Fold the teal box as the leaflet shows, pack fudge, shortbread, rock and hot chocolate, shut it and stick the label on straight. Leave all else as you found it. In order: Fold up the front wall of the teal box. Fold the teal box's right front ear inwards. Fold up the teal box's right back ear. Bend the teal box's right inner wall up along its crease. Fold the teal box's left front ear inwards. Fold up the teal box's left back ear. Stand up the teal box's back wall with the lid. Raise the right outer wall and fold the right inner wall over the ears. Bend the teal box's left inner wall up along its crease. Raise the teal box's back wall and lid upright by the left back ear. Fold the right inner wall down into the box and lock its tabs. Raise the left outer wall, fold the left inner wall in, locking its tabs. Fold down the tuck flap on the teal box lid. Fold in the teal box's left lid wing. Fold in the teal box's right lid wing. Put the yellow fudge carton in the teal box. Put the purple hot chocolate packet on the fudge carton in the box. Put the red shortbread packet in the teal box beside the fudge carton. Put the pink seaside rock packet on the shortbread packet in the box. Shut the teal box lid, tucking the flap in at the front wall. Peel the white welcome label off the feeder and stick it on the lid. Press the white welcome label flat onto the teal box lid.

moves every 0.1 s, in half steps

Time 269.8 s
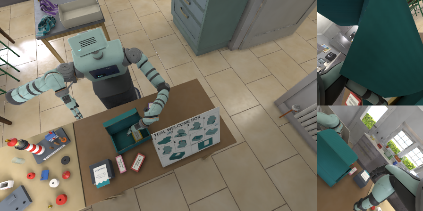C563 R386697342507599488549486414075t513496604i517583605m503583605e302683360 L457747331484599499587514547080t513510603i518412605m504411605e502737404

L552414532501492502500e538458515
L581430548503488500500e550468540
L595440558504484502500
L599442560502484503500
L597442561502484503500
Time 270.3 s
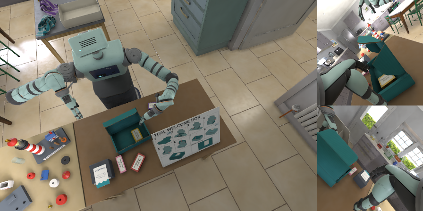C563 R386697342507599488549486414075t513496604i517583605m503583605e302683359 L480729344483598499580515558080t513510603i518412605m504411605e517727416

L594448564504482502500
L575472579504474502500
L547502594505468504500e536504614
L501538595505466504500e522526619
L463566587504466502500e509538614
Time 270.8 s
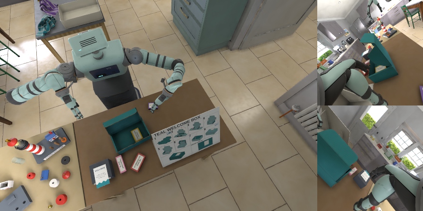C563 R386697343507599488549486414075t513496604i517583605m503583605e302683360 L491730366481598496561515578080t513510603i518412605m504411605e527724444

L446578582504466502500e499544606
L443580579505466504500e489548599
L449580577503462505500e479548595
L464572574503456505500e471546594
L502548552506448505500e475528576
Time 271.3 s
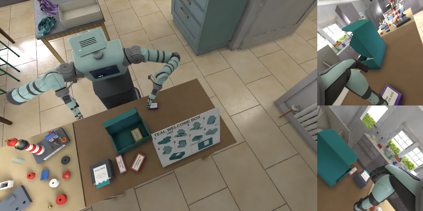C563 R386697342507599488549486414075t513496604i517583605m503583605e302683359 L480751387480598492526514596080t513510603i518412605m504411605e524737473

L537520525506446505500e484506550
L549504507505454504500e494496529
L543496499504466502500
L523496498503482500500
L506496501
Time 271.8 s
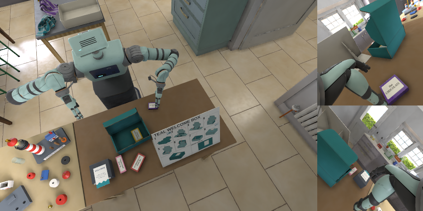C563 R386697342507599488549486414075t513496604i517583605m503583605e302683359 L489752388480597489494510599080t513510603i518412605m504411605e521737482

hold
hold
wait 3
L497496500
hold
hold
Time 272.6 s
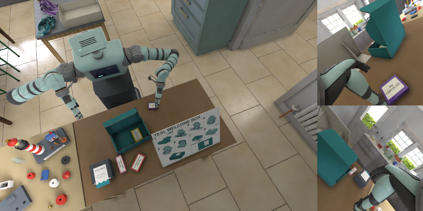C563 R386697342507599488549486414075t513496604i517583605m503583605e302683359 L489752387480597489495510599080t513510603i518412605m504411605e522736481

hold
L487510502t500491501i500505501m500505500
L475526503i500511501m500511500
L465540503500502500500i500505501
L465550503t500495500i500503500m500505500e480546497
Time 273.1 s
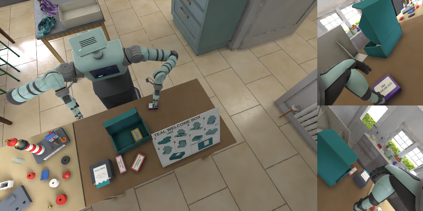C563 R386697342507599488549486414075t513496604i517583605m503583605e302683359 L485758388480597489495510599068t513501604i518420606m504420605e520740481

L477550502t500498500i500499500m499500500
L490542502t500495501i500503500m500501500
L497536502t500499500i500502499
L500530503t500497500i500499500m500501500
L500516503t500496500i500499500m500501500
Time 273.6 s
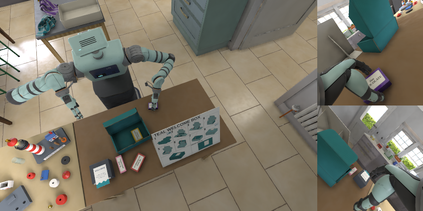C563 R386697342507599488549486414075t513496604i517583605m503583605e302683359 L482771388480597489495510599062t513497605i518420606m504422605e515749483

L498504501t500501500i500501500
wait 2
Lt500499500i500501500m500503500
Lt500497500i500504500m500505500
Lm500505500
Lt500497500i500504500m500505500
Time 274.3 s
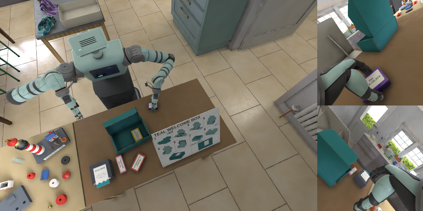C563 R386697342507599488549486414075t513496604i517583605m503583605e302683359 L482771388480597489495510599057t513496605i518425606m504426605e514750483

Lt500497500i500504500m500505500
Lt500497500i500504500m500505500
Lt500497500i500504500m500505500
Lt499502500i500504500m500500499
Li500504500m500499500
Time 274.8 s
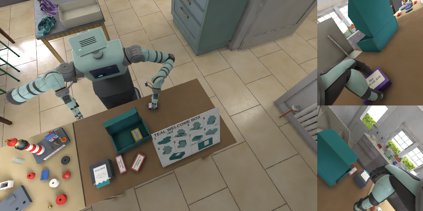C563 R386697342507599488549486414075t513496604i517583605m503583605e302683359 L482771388480597489495510599050t513494605i518430606m504431606e514750483

Lt500498500i500501500m500501500
Lt500493500m500503500
hold
Lt500495500i500501500
Li500503500
hold
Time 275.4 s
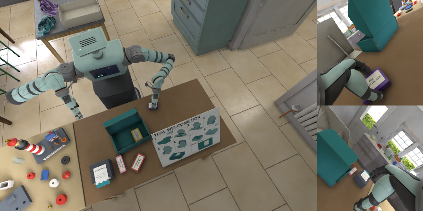C563 R386697342507599488549486414075t513496604i517583605m503583605e302683359 L482771388480597489495510599050t513494605i518431606m504432605e514750483

L500494503
L500474503
L498454501
L498444501e533450484
L501440502e554372494
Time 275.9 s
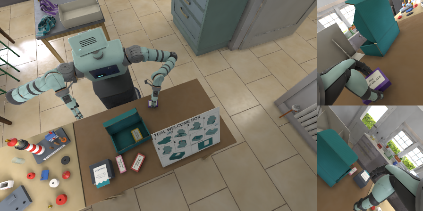C563 R386697342507599488549486414075t513496604i517583605m503583605e302683359 L482761388480597489495510599049t513494605i518431606m504432605e519743481

L502440503e555300498
L497432502498508501500e528336498
L492420503498518501500
L496434505499534498500
L496466508498552497500
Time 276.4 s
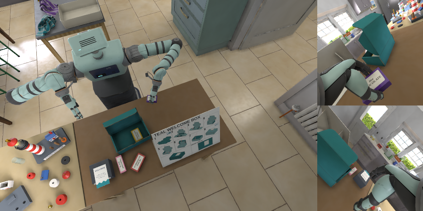C563 R386697342507599487549486414075t513496604i517583605m503583605e302683359 L481745388479597492510510599049t513494605i518431606m504432605e526711481

L498486501496560498500
L500496493496562498500e507500465
Re503502498 L506498471498556497500e513486439
Re505504497 L518496446498546497500t501495500i500502500e516484418
L527492427498538497500e514530402
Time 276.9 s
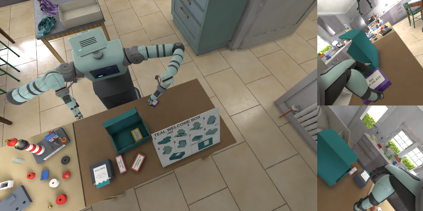C563 R386697342507599487549486414075t513496604i517583605m503583605e302683359 L483744382479598501558512580049t513494605i518431606m504432605e529709469

L533488408496530498500e506568381
L534488393496524498500e494564367
L534488385497520495500e481544362
L526488384497518495500
L494494387497520495500
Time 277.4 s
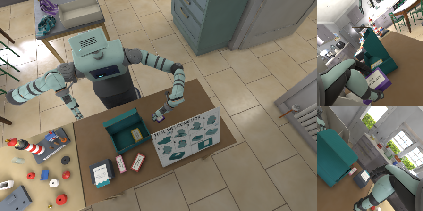C563 R386697342507599487549486414075t513496604i517583605m503583605e302683359 L493742350481598504577513562049t514494605i518431606m504432605e526722434

L456500396495520493500
L421506419495516493500
L397510441497512495500
L389510453495510496500
L396510461495508496500
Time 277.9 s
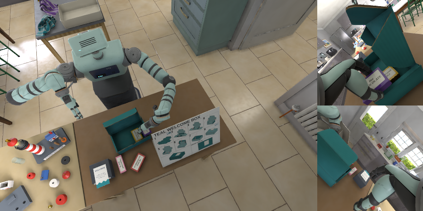C563 R386697342507599487549486414075t513496604i517583605m503583605e302683359 L472745332485599504585511551049t514494605i518431606m504432605e512724408

L418508470496506498500
L442506480497504500500
L470504492
hold
L500496503
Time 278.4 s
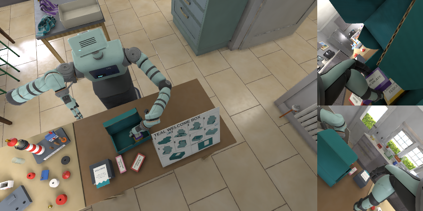C563 R386697342507599488549486414075t513496604i517583605m503583605e302683359 L459747327487599503587510548049t514494605i518431606m504432605e505726402

hold
hold
L498498504
L492504513
L489512522
L491534521
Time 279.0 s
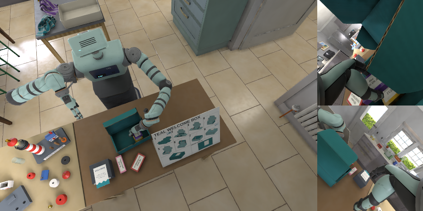C563 R386697342507599488549486414075t513496604i517583605m503583605e302683359 L458748328487599503587510548049t514494605i518431606m504432605e506727403

L496552512
L499556506
L500548503
L500536503
L500522503
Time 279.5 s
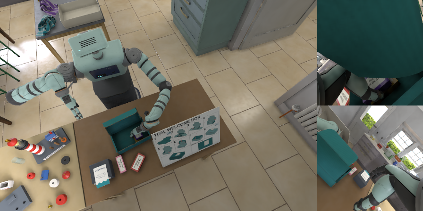C563 R386697342507599488549486414075t513496604i517583605m503583605e302683359 L457762330487599503587511548049t514494605i518431606m504432605e505735406

L500510503
hold
hold
hold
Le502488496
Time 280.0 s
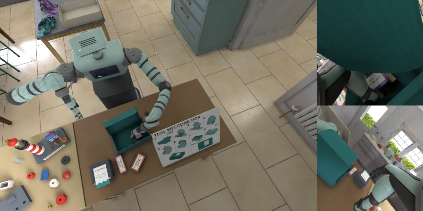C563 R386697342507599488549486414075t513496604i517583605m503583605e302683359 L457764330487599503587510548049t514494605i518431606m504432605e505736406

Le512466496
L500496503e519452496
Le517448496
Lt499495500e513446494
Le507446493
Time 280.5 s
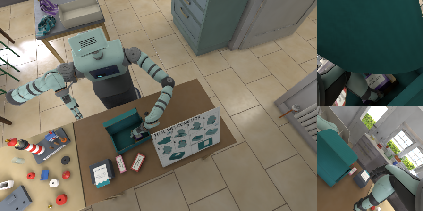C563 R386697342507599488549486414075t513496604i517583605m503583605e302683359 L457764330487599503587510548049t513494605i518431606m504432605e510724406

Le503466493
hold
hold
hold
Lt500498500i500501500m500501500
L500498503t501500500i500501500m500501500
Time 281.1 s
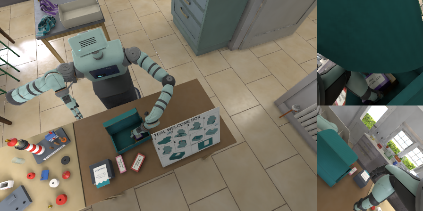C563 R386697342507599488549486414075t513496604i517583605m503583605e302683359 L457764330487599503587511548050t513494605i518431606m504432605e511719406

Lt500501500i500499500m500499500
Lt500502500i500498500m500498500
Lt500502500i500497500m500497500
Lt500503500i500497500m500497500
Lt500507500i500491500m500490500
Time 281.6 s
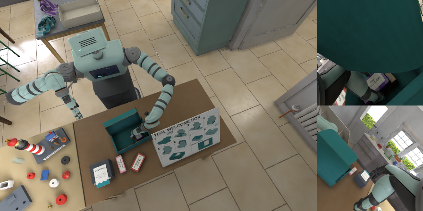C563 R386697342507599488549486414075t513496604i517583605m503583605e302683359 L457764330487599503587511548055t513497605i518428606m504429606e511719406

Lt500505500
hold
hold
L500486503
L500468503
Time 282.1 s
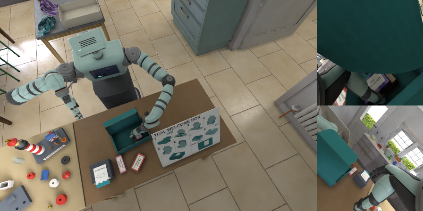C563 R386697342507599488549486414075t513496604i517583605m503583605e302683359 L457764330487599503587510548069t513502605i518420606m503420606e511719406

L500446503
L500424503
L507410500
L517402496
L532400490500498500500e493446490
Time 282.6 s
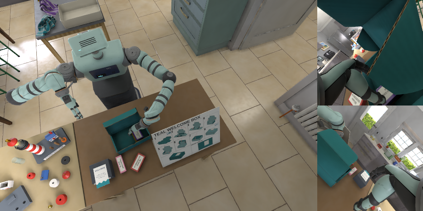C563 R386697342507599488549486414075t513496604i517583605m503583605e302683359 L458746330487599503587510548069t513502605i518420606m503420606e511709405

L547398484
L555398484499494498500
L554398486499490498500
L545392495499484498500
L533388506498474497500
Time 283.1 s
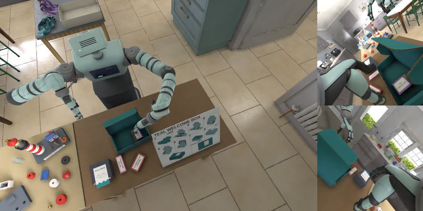C563 R386697342507599488549486414075t513496604i517583605m503583605e302683359 L473715325487599501583510555069t513502605i518420606m503420606e509694405

L522384514496464498500
L509384523496456498500e505432535
L499388533498448497500
L493396542498444497500
L486426556496444498500
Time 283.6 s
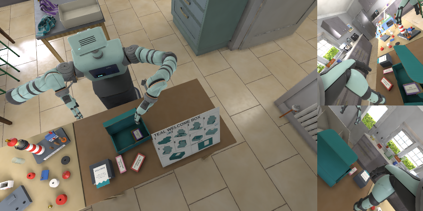C563 R386697343507599488549486414075t513496604i517583605m503583605e302683360 L475685332491599494552510585069t513502605i518420606m503420606e511676416

L476464573496444498500
L468504586497446500500
L462536593497454500500
L461554591499460498500
L464558584499464498500
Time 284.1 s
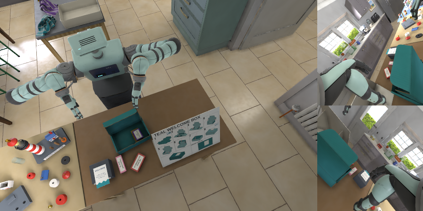C563 R386697342507599488549486414075t513496604i517583605m503583605e302683360 L468686352497599487512513598069t513502605i518420606m503420606e518670436

L469550571500470500500
L475536554502478499500
L484522536502486499500
hold
hold
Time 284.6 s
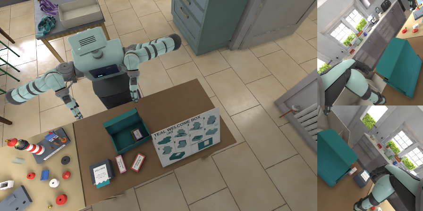C563 R386697342507599488549486414075t513496604i517583605m503583605e302683359 L462697366502599485490515598069t513502605i518420606m503420606e518669441

hold
R498490504e499490506 L498490504
R497474507e493462517 L496474508e498490497
R497456507e490440527 L496456508e499478496
R497448507e492434527 L497450507e498468497
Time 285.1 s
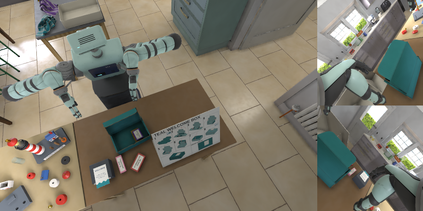C563 R386692343507599487549486414075t513496604i517583605m503583605e300675363 L462691367501599486490514599069t513502605i518420606m503420606e518666441

R499456506e495446521 L500458503e499472496
R502470499e498458514 L500470497e500478493
R503490493e499474506 L503490493e503492490
R501500494 Le504506492
hold
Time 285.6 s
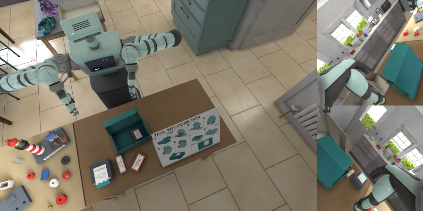C563 R386686342507599488549486414075t513496604i517583605m503583605e299665367 L462686366501599486490514599069t513502605i518420606m503420606e518661440

L498498501
R500492503500500500500
hold
B499503500
B498509501
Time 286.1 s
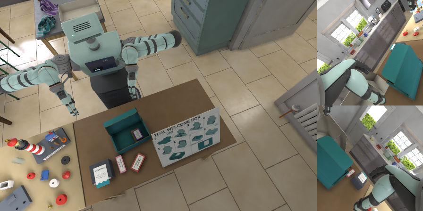C563 R386686342507599488549486414075t513496604i517583605m503583605e300666367 L462686366502599486490514599069t513502605i518420606m503420606e518662440

B496516502
B494524502
B492533503
B491540504
B489546504
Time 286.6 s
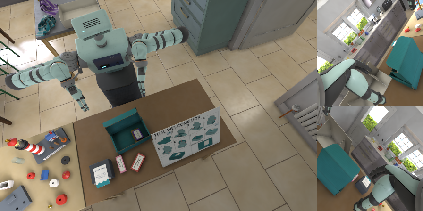C563 R400686350507599488550486415075t513496604i517583605m503583605e314665374 L476686375502599486489514598069t513502605i518420606m503420606e532662449

B488551504
B487556505
B485560506
B484564506
B484566506
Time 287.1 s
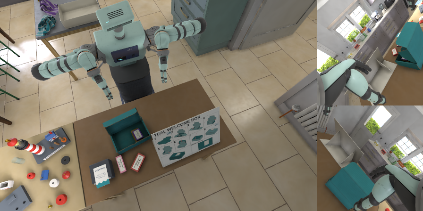C563 R427686365507599488551486415075t513496604i517583605m503583605e343666390 L502686391502599486488514598069t513502605i518420606m503420606e559662469

B484567507
B483568507
B484568506
B484566506
B485563506
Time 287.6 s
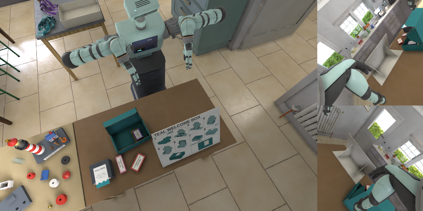C563 R466686389507599488554486417075t513496604i517583605m503583605e377666408 L541686417502599486485514598069t513502605i518420606m503420606e592662493

B485561506
B486556505
B488551505
B490545504
B491539503
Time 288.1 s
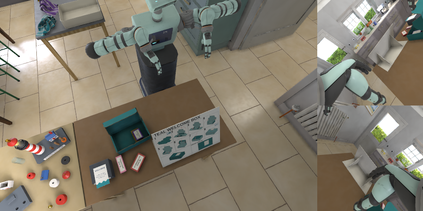C563 R494686407507599488555486418075t513496604i517583605m503583605e405666424 L568686436502599486483514598069t513502605i518420606m503420606e617662513

B492532503
B494525503
B496517502
B498509500
hold
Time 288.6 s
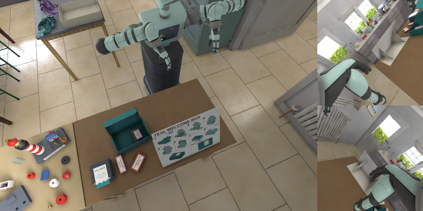C563 R505686414508599488556486418075t513496604i517583605m503583605e416666431 L579686444502599486482514597069t513502605i518420606m503420606e628662521

B500503497
B500508493
B500513489
B500518486
B500522483
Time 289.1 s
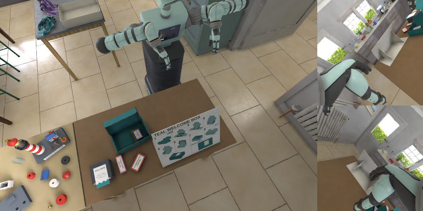C563 R505686415508599488553486417075t513496604i517583605m503583605e418665435 L580686443502599486485514598069t513502605i518420606m503420606e632662519

B501526480
B501530476
B501534473
B501538470
B501542467
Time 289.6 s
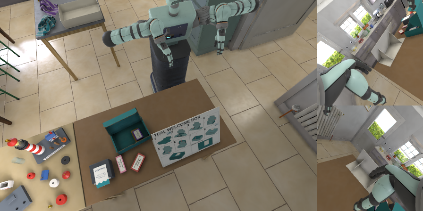C563 R510686421507599488545486412075t513496604i517583605m503583605e425666449 L587686441501599486495514599069t513502605i518420606m503420606e647662512

B501545464
B502549461
B502552458
B502555456
B502559454
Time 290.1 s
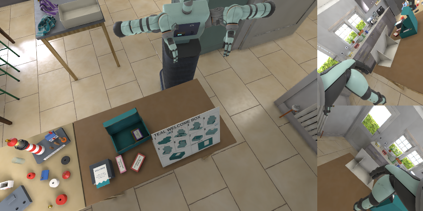C563 R518686428505599487533486407075t513496604i517583605m503583605e439666470 L597686438499599486508514599069t513502605i518420606m503420606e667662498

B503561452
B503563450
B503566448
B503567446
B504569445
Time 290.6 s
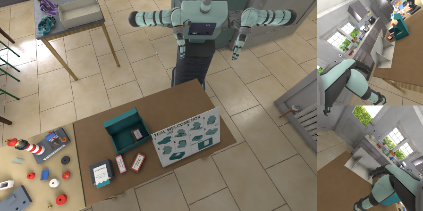C563 R532686437502599486512486402075t513496604i517583605m503583605e461666493 L611686430496599486529514595069t513502605i518420606m503420606e691662476

B504571444
B504572443
B504573442
B504573442
B504574441
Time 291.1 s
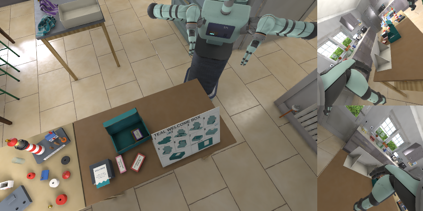C563 R548686443499599486490486401075t513496604i517583605m503583605e491666513 L624686418493599488549514586069t513502605i518420606m503420606e711662445

B504574441
B504574441
B504573442
B504573442
B503572443
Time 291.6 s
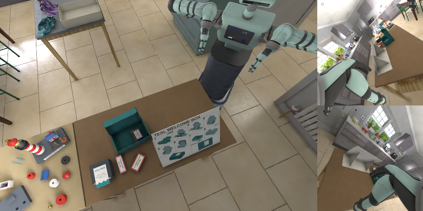C563 R565686445496599487468486406075t513496604i517583605m503583605e526666526 L634686404491599490567514573069t513502605i518420606m503420606e725662411

B503571443
B504569445
B504568447
B503566448
B503564449
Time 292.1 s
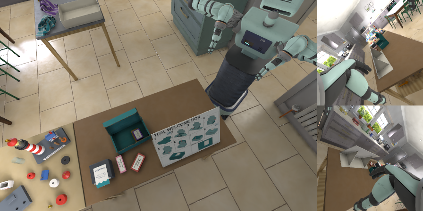C563 R581686443493599488449486415075t513496604i517583605m503583605e560666531 L640686388489599492581514557069t513502605i518420606m503420606e731662376

B503561451
B502558454
B502556456
B502553458
B502549461
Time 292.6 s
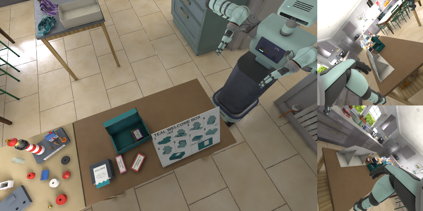C563 R593686439491599489436486424075t513496604i517583605m503583605e589666529 L642686377487599494589514543069t513502605i518420606m503420606e730662347

B502546463
B501543466
B501539469
B501534473
B501530476
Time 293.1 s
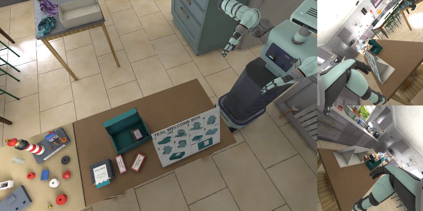C563 R603686435490599491426486434075t513496604i517583605m503583605e609666525 L643686365486599496594514530069t513502605i518420606m503420606e726662327

B501527479
B500523482
B500518485
L502496503 B500514489
B500509493
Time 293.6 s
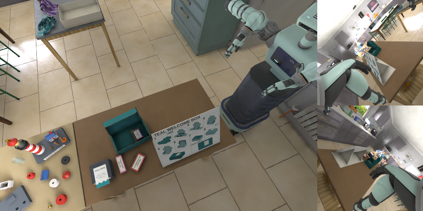C563 R608686432489599492422486439075t513496604i517583605m503583605e619666522 L642686360486599497596514524069t513502605i518420606m503420606e723662316

B500505496
B500503497
B500507494
B500515488
B501523481
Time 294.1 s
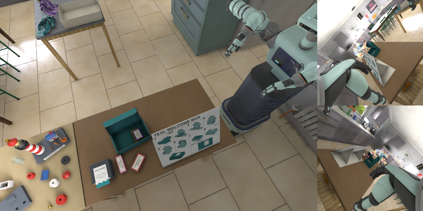C563 R608686433489599491421486441075t513496604i517583605m503583605e623666521 L641685360487599496597514522069t513502605i518420606m503420606e721662313

B501531475
B501538469
B501545463
B502550459
B502555454
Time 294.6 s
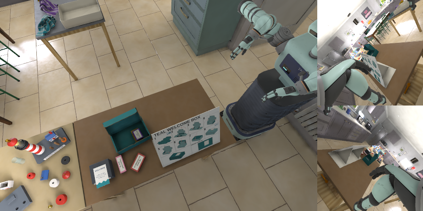C563 R616686427488599493414486451075t513496604i517583605m503583605e641666513 L640686350486599498599514509069t513502605i518420606m503420606e713662294

B503560451
B503564448
B503567445
B503569443
B504570442
